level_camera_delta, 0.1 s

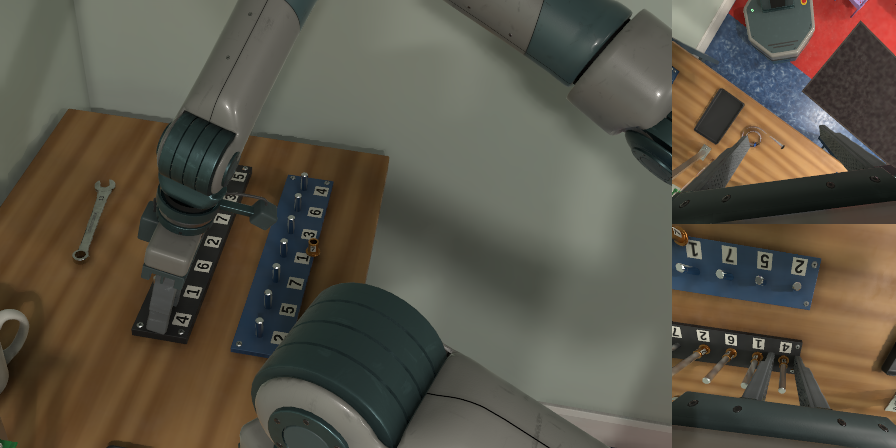R -165 815 723, -22 98 3, -16 0 -99, 36. L 26 574 241, 0 100 0, 58 0 -81, 128. Camera 842, 4 67 74, 100 -6 0

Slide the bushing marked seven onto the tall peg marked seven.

R499487500500500500500 L500500500500500500500
